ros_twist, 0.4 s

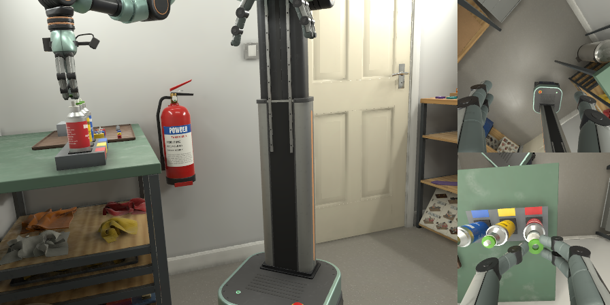R 640 -288 1047, -1 0 -100, 71 70 -1, 16, tips 0 -16 146, 12 17 147, -12 17 147. L 597 234 1134, 0 0 -100, 0 -100 0, 126, tips 0 75 145, 12 -74 147, -12 -74 147. Base. Camera 1282 506 1058, -86 -48 -20, -47 88 -6

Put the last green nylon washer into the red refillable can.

right_twist: {linear: {x: -0.002, y: -0.001, z: -0.001}, angular: {x: 0.00, y: 0.00, z: 0.00}}
right_gripper: {position: 0.001}
right_thumb: {thumb_x: 0.000, thumb_y: 0.000, thumb_z: 0.000}
right_index: {index_x: 0.000, index_y: 0.000, index_z: 0.000}
right_middle: {middle_x: 0.000, middle_y: 0.000, middle_z: 0.000}
left_twist: {linear: {x: -0.001, y: -0.001, z: 0.001}, angular: {x: 0.00, y: 0.00, z: 0.00}}
left_gripper: {position: 0.126}
left_thumb: {thumb_x: 0.000, thumb_y: 0.000, thumb_z: 0.000}
left_index: {index_x: 0.000, index_y: 0.000, index_z: 0.000}
left_middle: {middle_x: 0.000, middle_y: 0.000, middle_z: 0.000}
cmd_vel: {linear: {x: 0.000, y: 0.000}, angular: {z: 0.000}}
